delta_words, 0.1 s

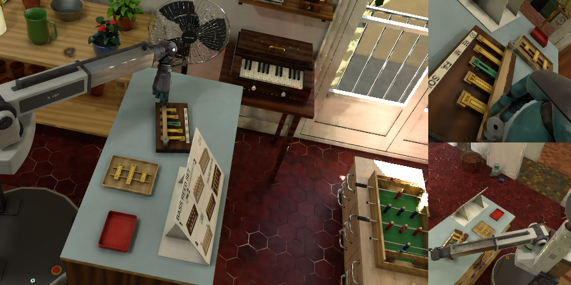R -13 1512 1528, 0 100 0, -6 0 -100, 33, tips 15 24 122, 24 72 123, 6 71 123, -9 31 79, -18 32 70. Base. Camera 1584, 11 75 65, 99 -14 0

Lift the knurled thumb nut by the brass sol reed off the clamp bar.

R right 0 tipaway 0 close 2t500503500i500500500m500499500r500500499l500500501 B500500500
